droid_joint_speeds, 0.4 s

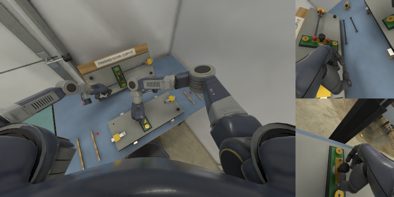R joints -3 72 -104 68 112 -86 -119, 313 40 75, 0 1 -100, -99 -11 0, 18, tips 17 24 106, 17 70 108, 6 44 74, -10 40 66, -22 39 60. L joints 79 79 -113 98 96 -36 -34, 441 282 108, 0 0 -100, -71 71 0, 8, tips 17 -31 106, 18 -64 108, 6 -43 74, -10 -40 66, -22 -39 59. Torso joints 697. Base. Head 0 60. Camera 101 3 692, 50 0 -87, 0 -100 0

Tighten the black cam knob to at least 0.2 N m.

[-0.11, 0.00, 0.01, -0.08, -0.06, -0.14, -0.21, 0.81, 0.000, 0.000, 0.000, 0.000, 0.000, 0.000, 0.000, 0.000, 0.000, 0.000, 0.000, 0.000, 0.000, 0.000, 0.000, 0.00, 0.00, 0.00, 0.00, 0.00, 0.00, 0.00, 0.92, 0.000, 0.000, 0.000, 0.000, 0.000, 0.000, 0.000, 0.000, 0.000, 0.000, 0.000, 0.000, 0.000, 0.000, 0.000, 0.000, 0.000, 0.000, 0.000, 0.00, 0.00]
